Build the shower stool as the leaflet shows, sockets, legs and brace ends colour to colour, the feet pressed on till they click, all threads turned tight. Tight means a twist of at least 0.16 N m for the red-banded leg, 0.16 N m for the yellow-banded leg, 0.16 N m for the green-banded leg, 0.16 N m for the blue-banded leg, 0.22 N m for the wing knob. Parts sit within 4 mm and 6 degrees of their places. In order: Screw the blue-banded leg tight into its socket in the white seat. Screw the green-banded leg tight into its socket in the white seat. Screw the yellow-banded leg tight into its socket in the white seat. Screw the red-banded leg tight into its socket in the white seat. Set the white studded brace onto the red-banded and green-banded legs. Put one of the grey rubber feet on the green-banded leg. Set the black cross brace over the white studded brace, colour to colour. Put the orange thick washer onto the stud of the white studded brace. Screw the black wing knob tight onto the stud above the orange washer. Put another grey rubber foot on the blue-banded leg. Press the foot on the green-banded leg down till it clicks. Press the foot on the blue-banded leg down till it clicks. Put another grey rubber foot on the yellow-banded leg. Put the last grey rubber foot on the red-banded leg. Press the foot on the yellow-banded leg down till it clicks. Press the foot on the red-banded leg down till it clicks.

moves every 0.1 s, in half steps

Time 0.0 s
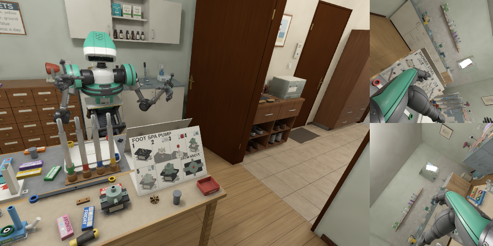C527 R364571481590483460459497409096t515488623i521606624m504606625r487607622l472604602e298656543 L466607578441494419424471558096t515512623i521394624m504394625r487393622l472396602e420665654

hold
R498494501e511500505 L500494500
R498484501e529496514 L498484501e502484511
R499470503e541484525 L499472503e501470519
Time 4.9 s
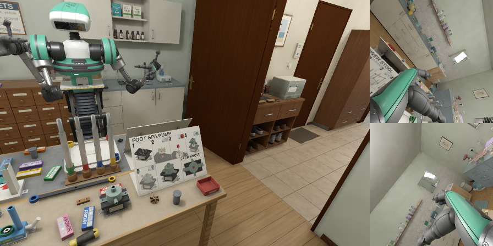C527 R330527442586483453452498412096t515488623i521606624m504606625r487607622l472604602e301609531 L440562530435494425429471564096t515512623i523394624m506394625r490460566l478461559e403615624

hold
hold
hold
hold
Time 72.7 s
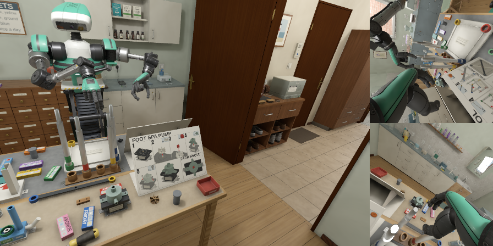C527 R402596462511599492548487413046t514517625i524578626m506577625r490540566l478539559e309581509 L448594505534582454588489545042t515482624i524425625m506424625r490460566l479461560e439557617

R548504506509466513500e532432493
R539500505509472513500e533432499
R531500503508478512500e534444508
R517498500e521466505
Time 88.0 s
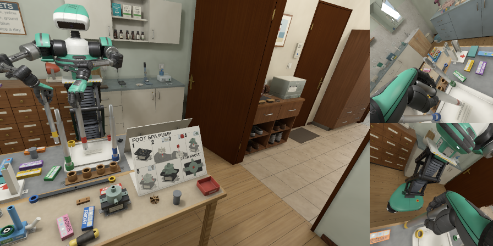C527 R299617511500600500511500599019t514529625i524563626m506564625r489543556l478542551e232569532 L364605486500600500504500600020t516471624i525437626m507436625r490457555l478458551e381560593

R520484501 L521488560500470500500
R542472498 L526484571500464500500
R566458494499500503500 L530482576500462500500
R578448493 L530480576500460500500
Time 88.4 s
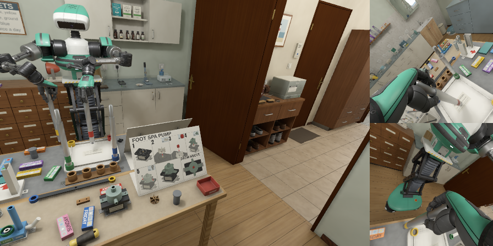C527 R308611510499600500511500599019t514529625i524563626m506564625r489543556l478542551e240568530 L369603501500600499479501598020t516471624i525437626m507436625r490457555l478458551e395559603

R585446493499500503500e588460487 L530478576500460500500
R582454493499500503500e589458493 L528478577500460500500
R570480493e579472500 L528480577500460500500
R551510497501500502500 L527484576503460501500e531488542
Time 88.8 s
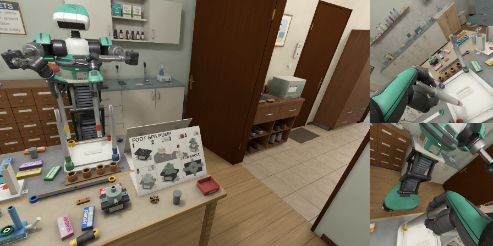C527 R324605509497600501511499599019t514529625i524563626m506564625r489543556l478542551e257562529 L375599517500600498452502588020t516471624i525437626m507436625r490457555l478458551e404557613

R528524498 L526490571503460501500e525490536
R509524499 L524496568502460499500e519490528
L521508563502460499500
L519516557503460501500
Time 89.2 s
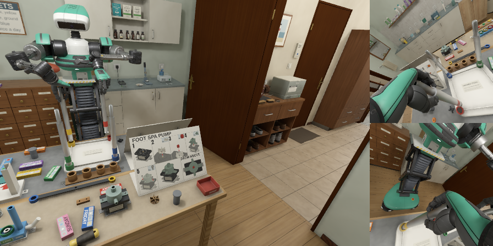C527 R326609509497600501511499599019t514529625i524563626m506564625r489543556l478542551e262563530 L379599529501600498432502573020t516471624i525437626m507436625r490457555l478458551e409556620

R500496500 L518524548501464502500
L516538538500470500500
L508540523502482499500
L503530508
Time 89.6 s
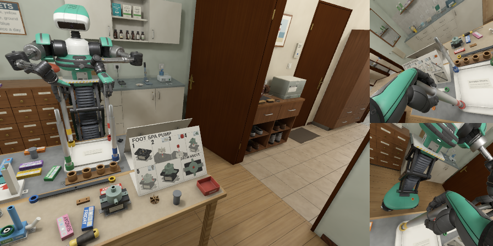C527 R326609509497600501511499599019t514529625i524563626m506564625r489543556l478542551e262563530 L382606537501600498418502558020t516471624i525437626m507436625r490457555l478458551e410559622

L498516501
hold
hold
hold
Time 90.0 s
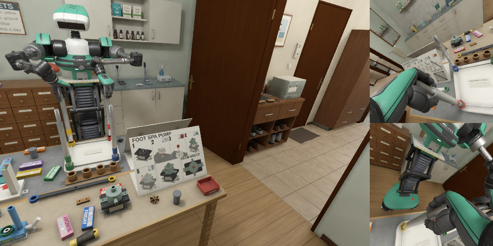C527 R326609508497600501511499599019t514529625i524563626m506564625r489543556l478542551e262563530 L382608537501600499418502557020t516471624i525437626m507436625r490457555l478458551e410560622

L500498500
hold
Lt504478493i497512496
R499498503
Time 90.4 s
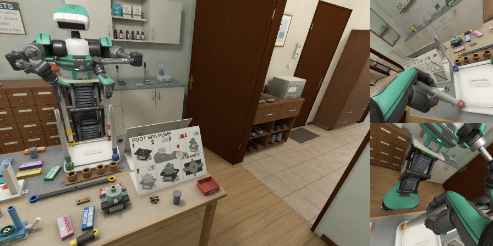C527 R326609508497600501511499599019t514529625i524563626m506564625r489543556l478542551e262563530 L382608537501600499418502557020t517472624i524437626m507437625r490457555l478458551e410560622

hold
hold
hold
R497508499 L499506503498500501500t501478493m499510496
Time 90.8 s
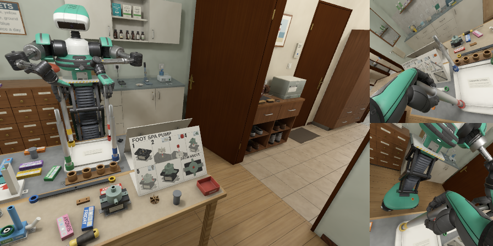C527 R326609509497600501511499599019t514529625i524563626m506564625r489543556l478542551e262563530 L382608537501600499418502557020t518472624i524437626m507437625r490457555l478458551e410560622

R497516499 L501516504
R497522499498500501500 L501522504
R500522500 L499524503
R500526500 L500528500
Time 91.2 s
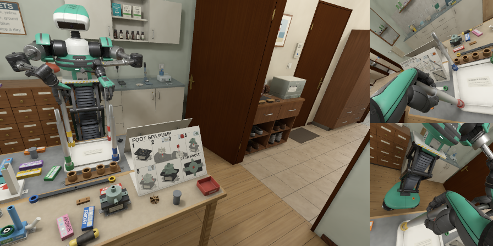C527 R326614509496600500511500599019t514529625i524563626m506564625r489543556l478542551e262565530 L382613537501600498418502557020t517472624i523437626m506437625r490457555l478458551e410562623

R501528502t504524492i498485495 L500528500
R499518503 L498518501
L498506501t500478493i499512496
Le500494500
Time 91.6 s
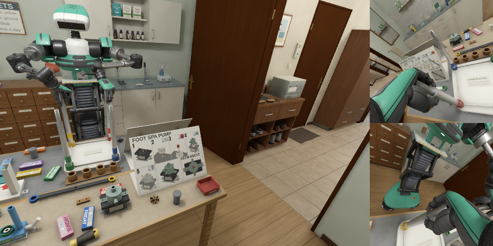C527 R326617509497600500511500599019t515529625i524562626m506564625r489543556l478542551e262566530 L382616537501600498418502557020t517472624i524437626m506437625r490457555l478458551e410564623

hold
hold
R498500501499514498500 L501500502500510500500
R498500501499528498500 L500500500501518502500
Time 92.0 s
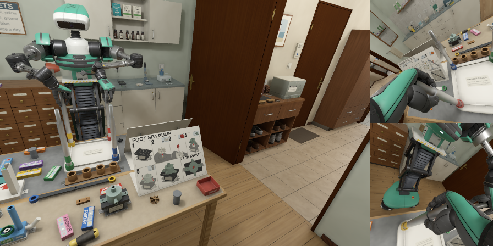C527 R326617509497600500517500599019t515529625i525562626m506564625r489543556l478542551e261566530 L382616537500600498421502561020t517472624i525437625m506437625r490457555l478458551e410563623

R498500501501534497500 L500500500503522501500
R498500501501534497500 L500500500503524501500
R500500500499536496500 L500500500500524500500
R500500500498540497500 L501500502500528500500
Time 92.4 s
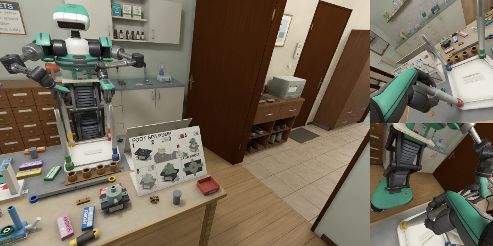C527 R326617509499600500541500591019t515529625i525562626m506564625r489543556l478542551e253568530 L382616537500600499432501573020t517472624i525437625m506437625r490457555l478458551e411562627

R498500501499564498500e428502500 L499500503500544500500
R501500502499588498500 L500500500500560500500t499478493m500509496
R499500503501602497500 L500500500500568500500e517486544
R499500503501606497500 L500500500500572500500
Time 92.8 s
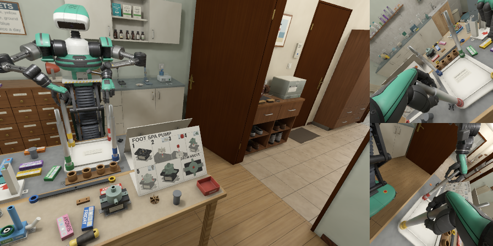C527 R326617509499600500581501559019t515529625i525562626m506564625r489543556l478542551e236569531 L382616537500600500462500592020t516472624i525437625m506437625r490457555l478458551e414561634

R501500502502606499500 L501500502500572500500
R501500502500602500500 L501500502500570500500
R501500502499598498500 L501500502500566500500
R501500502499598498500 L501500502498566501500
